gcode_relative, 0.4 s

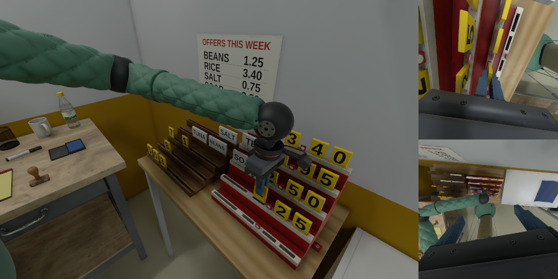R 654 -231 678, 0 0 -100, 0 -100 0, 110. L 590 -180 77, 0 0 -100, -95 30 0, 7. Camera 199 -256 474, 72 45 -53, 51 -86 -3

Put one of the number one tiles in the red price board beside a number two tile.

T1 G91 G1 X0.1 Y0.8 Z0.1
T2 G91 G1 X-0.5 Y1.7 Z0.3 A0.0 B0.0 C0.0 S0.0
